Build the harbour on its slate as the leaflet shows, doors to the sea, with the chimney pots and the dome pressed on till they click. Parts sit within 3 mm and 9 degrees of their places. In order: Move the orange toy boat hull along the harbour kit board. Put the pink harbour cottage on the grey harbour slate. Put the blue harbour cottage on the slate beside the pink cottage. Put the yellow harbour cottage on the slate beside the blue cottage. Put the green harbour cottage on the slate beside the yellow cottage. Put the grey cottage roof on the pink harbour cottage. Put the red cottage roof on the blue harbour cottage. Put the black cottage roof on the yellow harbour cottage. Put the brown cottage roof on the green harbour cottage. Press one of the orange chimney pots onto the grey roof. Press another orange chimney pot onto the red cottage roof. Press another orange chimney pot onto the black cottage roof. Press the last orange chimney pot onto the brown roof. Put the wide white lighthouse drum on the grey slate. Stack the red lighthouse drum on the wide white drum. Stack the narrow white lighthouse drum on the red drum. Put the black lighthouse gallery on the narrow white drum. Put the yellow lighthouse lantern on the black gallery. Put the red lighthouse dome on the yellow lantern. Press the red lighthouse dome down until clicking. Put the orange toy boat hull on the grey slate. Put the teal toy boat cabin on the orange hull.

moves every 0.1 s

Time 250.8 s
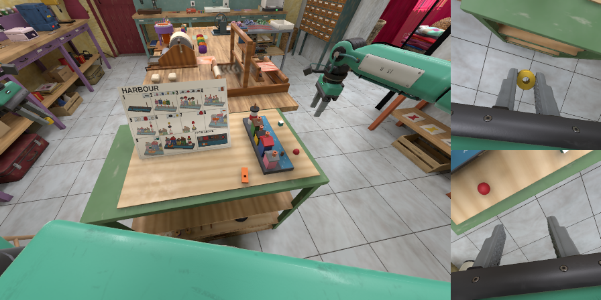C549 R596594389500600500513500599056e633538303 L340588363532594510530500405022e344553268

L556491501500497499500
L557495501500497499500
L557498501500497499500
L557499501500497499500
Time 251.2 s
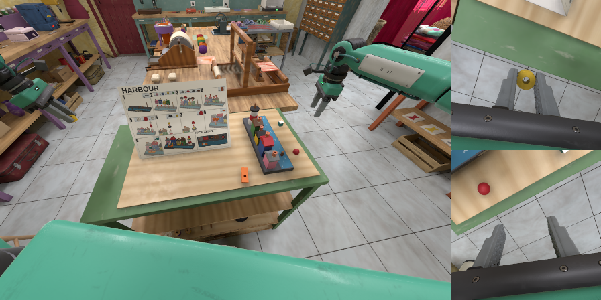C549 R596594389500600500513500599056e633538303 L364586364531594512535500406022e343553266

L557499501500498499500
L557500501500498499500
L558500502500497499500
Re498502502 L557499501500497500500e505492517
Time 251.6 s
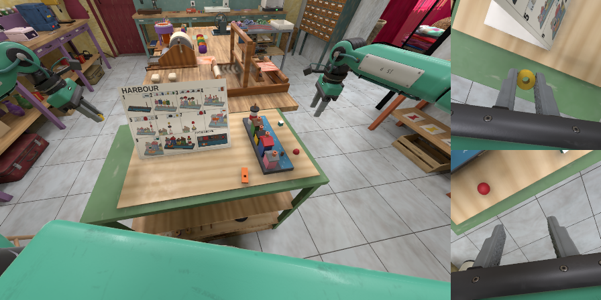C549 R596594389500600500513500599056e633538303 L386587365531594513538500408022e344553270

L557499501500498500500
L556498501500498499500
L556500501500497499500
L556498501500497500500
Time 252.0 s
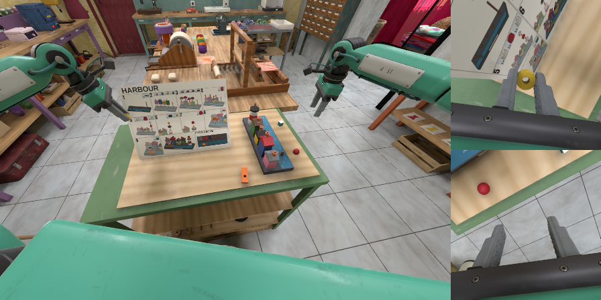C549 R596594389500600500513500599056e633538302 L413587367531594514543500410022e347549279

L557499501500497500500
L556499501e516488533
L556498501501498499500e518485533
L556498501501497499500
